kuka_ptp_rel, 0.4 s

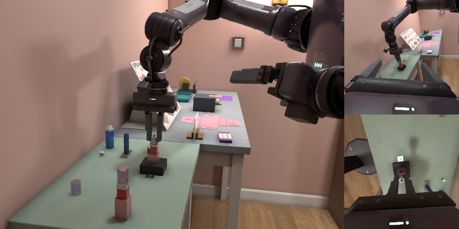R joints 111 35 -121 98 -69 14 -100, 502 -178 100, 1 1 -100, 94 -33 0, 17. L joints -24 41 34 143 -62 29 -145, 342 120 278, 29 -95 -13, -90 -22 -37, 110. Torso joints 741. Base. Camera 579 622 359, -15 -96 -24, -99 15 3

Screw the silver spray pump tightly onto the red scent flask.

R: PTP_REL {A1 -3.68, A2 1.19, A3 4.99, A4 -0.52, A5 -3.71, A6 -3.08, A7 46.24}
R: GRIP(0.0)
L: PTP_REL {A1 -0.25, A2 -0.10, A3 -0.07, A4 -0.10, A5 -0.02, A6 0.00, A7 -0.41}
SET_torso({t1 1.5})
